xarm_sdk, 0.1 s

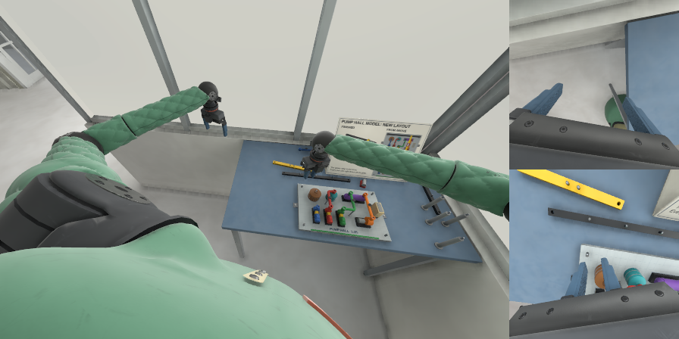R 673 60 103, -2 1 -100, 71 -71 -2, 26. L 659 591 168, 0 0 -100, 0 -100 0, 110. Base. Camera 130 45 752, 54 31 -78, 50 -86 0
right.set_servo_cartesian([672.6, 60.5, 102.8, -179.0, 0.3, 44.9])
right.set_gripper_position(204)
left.set_servo_cartesian([659.0, 590.6, 168.0, 179.9, 0.2, -0.1])
left.set_gripper_position(850)
base.move(0.0, 0.0, 0.0)

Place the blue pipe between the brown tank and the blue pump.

right.set_servo_cartesian([703.3, 104.2, 94.1, -179.1, -0.1, 61.4])
left.set_servo_cartesian([658.3, 589.5, 169.2, 179.8, 0.2, -0.1])
